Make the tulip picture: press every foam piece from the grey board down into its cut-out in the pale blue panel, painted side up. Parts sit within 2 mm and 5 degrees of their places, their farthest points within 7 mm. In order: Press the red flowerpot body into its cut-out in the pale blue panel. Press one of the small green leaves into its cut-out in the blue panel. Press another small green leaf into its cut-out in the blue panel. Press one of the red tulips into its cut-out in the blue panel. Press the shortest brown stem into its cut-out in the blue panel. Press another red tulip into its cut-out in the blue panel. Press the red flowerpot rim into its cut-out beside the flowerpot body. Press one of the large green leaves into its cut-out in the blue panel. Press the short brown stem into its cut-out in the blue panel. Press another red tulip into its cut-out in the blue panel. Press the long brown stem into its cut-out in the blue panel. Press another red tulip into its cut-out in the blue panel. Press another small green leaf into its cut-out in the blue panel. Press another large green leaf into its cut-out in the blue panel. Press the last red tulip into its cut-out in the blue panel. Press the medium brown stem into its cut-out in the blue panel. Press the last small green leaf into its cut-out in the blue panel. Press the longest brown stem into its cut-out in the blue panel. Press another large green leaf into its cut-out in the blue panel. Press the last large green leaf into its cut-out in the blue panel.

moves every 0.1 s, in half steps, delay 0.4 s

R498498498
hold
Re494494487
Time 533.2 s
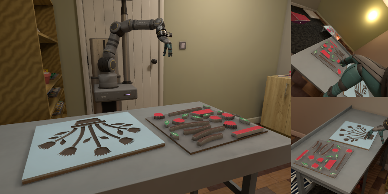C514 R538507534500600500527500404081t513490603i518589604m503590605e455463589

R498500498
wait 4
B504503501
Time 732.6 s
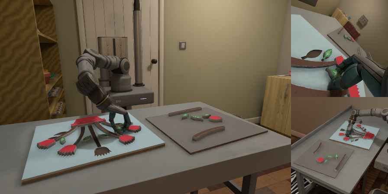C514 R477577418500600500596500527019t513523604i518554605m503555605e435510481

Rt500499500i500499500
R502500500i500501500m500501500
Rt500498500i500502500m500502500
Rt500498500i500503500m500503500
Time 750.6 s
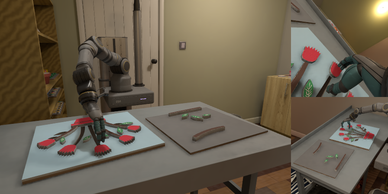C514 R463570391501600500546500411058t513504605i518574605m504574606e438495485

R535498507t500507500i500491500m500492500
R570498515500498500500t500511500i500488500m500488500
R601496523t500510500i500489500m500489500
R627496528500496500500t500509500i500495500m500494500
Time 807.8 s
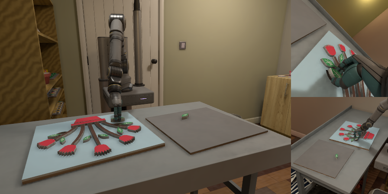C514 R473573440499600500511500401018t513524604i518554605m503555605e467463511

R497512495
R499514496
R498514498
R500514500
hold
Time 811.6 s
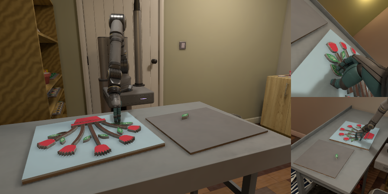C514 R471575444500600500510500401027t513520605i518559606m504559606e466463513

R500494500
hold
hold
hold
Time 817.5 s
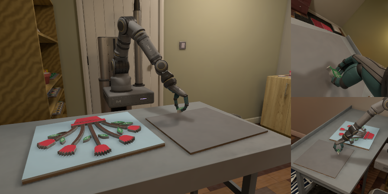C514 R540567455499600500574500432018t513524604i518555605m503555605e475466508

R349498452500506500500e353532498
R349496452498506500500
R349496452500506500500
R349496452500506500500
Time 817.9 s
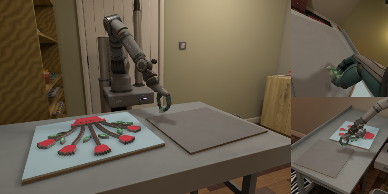C514 R518566449499600500572501431018t513525604i518555605m503555605e456467506

R349498452500506500500
R349500452500508500500
R349500452
R350500455500506500500
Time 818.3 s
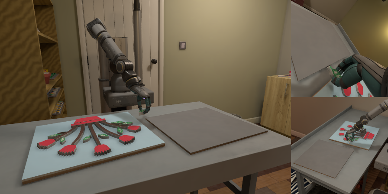C514 R495566441499600500570501429018t513525604i518555605m503555605e434474507

R350500455500506500500e424576533
R352500455500506500500
R352500455500506500500
R352502455500506500500
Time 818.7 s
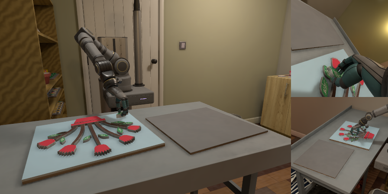C514 R471566434499600500568500426018t513525604i518555605m503555605e417485513

R352504455500506500500
R352506455500506502500
R362516457e482564486
R375530462500504502500
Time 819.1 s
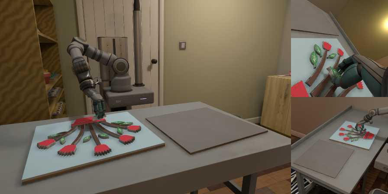C514 R448565427500600500565500424018t513525604i518555605m503555605e408496517

R406540470
R437542481
R468530489
R485516495500502502500
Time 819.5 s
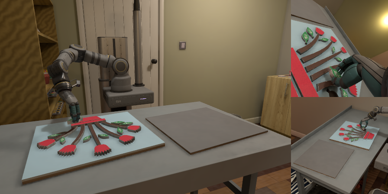C514 R426567420500600500563500423018t513525604i518555605m503555605e405506515

hold
hold
hold
hold
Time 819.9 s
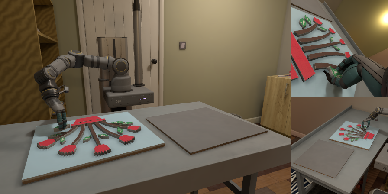C514 R418573418500600500563500422018t513525604i518555605m503555605e404511513

hold
hold
hold
R504500499
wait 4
R500504500
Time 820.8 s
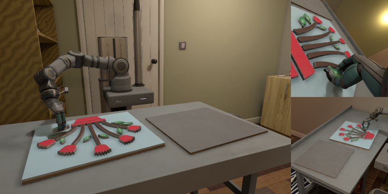C514 R418573417499600500562500422018t513525604i518555605m503555605e404511513

R500508500500498500500
R500514500
R502516500
R502516500
R502514500
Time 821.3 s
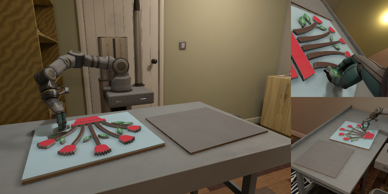C514 R418574417499600500562500422018t513525604i518555605m503555605e404511513

hold
hold
hold
hold
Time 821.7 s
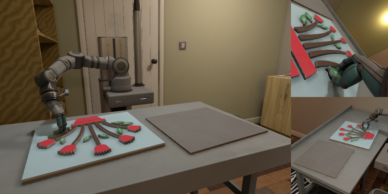C514 R418576418499600500563500422018t513525604i518555605m503555605e404512512

hold
hold
R500500498t500501500i500499500
R503500496t500501500i500499500
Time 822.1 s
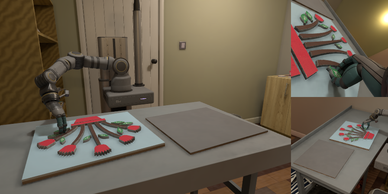C514 R418576418499600500563500422018t513525604i518555605m503555605e404512512

Rt500499500i500501500m500501500
R502498498t500498500i500502500m500502500
R500492498t500498500i500503500m500503500
R500486500i500501500
R500480500t500499500
R497478504t500499500m500501500
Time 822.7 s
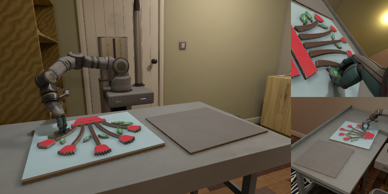C514 R418576417499600500563500422019t513523604i518555605m503555605e404512512

R492480511500500498500t500498500i500501500m500501500
R486486518m500501500
R483494521i500502500m500501500
R486502520t500499500
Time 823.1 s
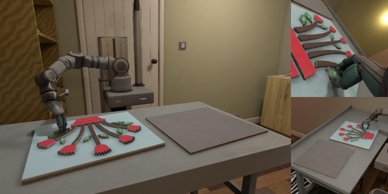C514 R418574417499600500563500422023t513522604i518557605m503557605e404511513

R491508512
R494514507
R499518504
R500520502
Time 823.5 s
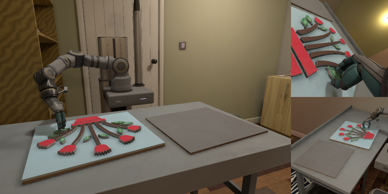C514 R416572420500600500563500422026t512520604i518558605m503559605e403510515

R500522502
R502524502i500500501
Rm500501501
hold
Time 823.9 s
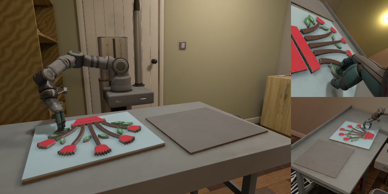C514 R415574421500600500563500422027t512520604i518559605m503559605e403511516

R504506501i500502501m500501501
R504494499i500503501
R504480499m500502501
R504468499i500503501
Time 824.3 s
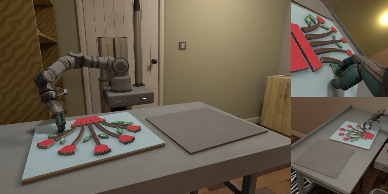C514 R415576422501600499563499422025t512520604i518557605m503559605e403512516

R502462498i500501500m500501500e502486502
R500464500i500499499m500499499e501488506
R500474500
hold
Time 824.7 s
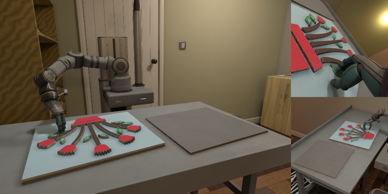C514 R416575422500600500563499422027t512520604i518560606m503560606e403511516

hold
hold
hold
R500486498t500496500i500504500m500503500
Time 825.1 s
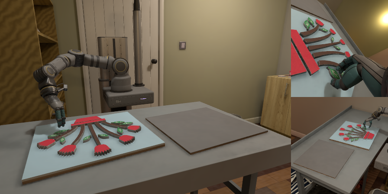C514 R416570422500600500563500422027t512520604i518559605m503559605e403509517

R498470500t500491500i500509500m500509500
R491440504t500486500i500514500m500514500
R479416512t500483500i500517500m500517500
R458398524t500486500i500513500m500513500
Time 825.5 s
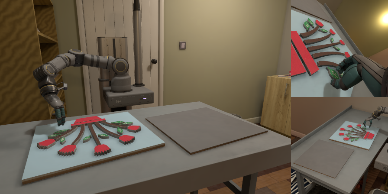C514 R416569422500600500563500422027t512520604i518559605m503559605e403509517

R439392536m500508500
R423394547i500503500e498474530
R414398552
R414406552
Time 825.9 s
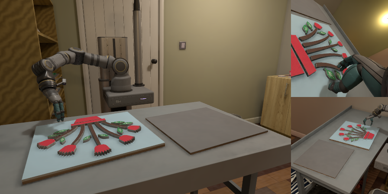C514 R414560423500600500563500422059t512504604i518576605m503575605e404504519

R418416548
R435434540
R451452529502500500500
R472472517
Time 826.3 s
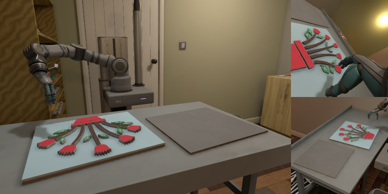C514 R402544430500600499563500422070t512498604i518581605m503580605e404500524

hold
hold
R500498500
hold
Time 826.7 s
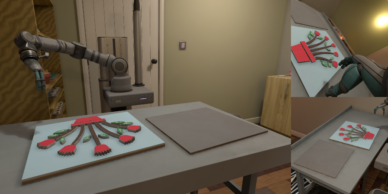C514 R391534436500600500563500422070t512498604i518581605m503580605e404498525

hold
hold
hold
hold
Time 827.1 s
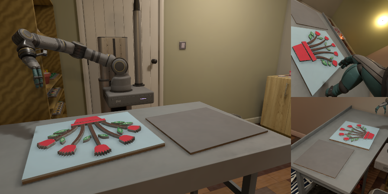C514 R390533436500600500563500422070t512498604i518581605m503580605e404498524

hold
hold
hold
hold
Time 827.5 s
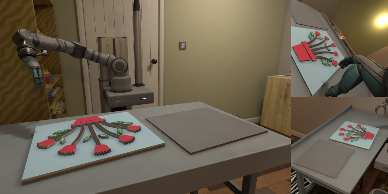C514 R390533437500600500563500422070t512498604i518581605m503580605e404498524

hold
hold
hold
hold
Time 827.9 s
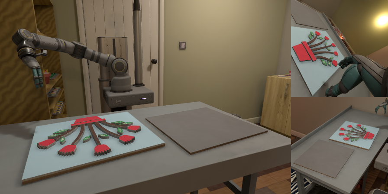C514 R390533436500600500563500422070t512498604i518581605m503580605e404498524

done
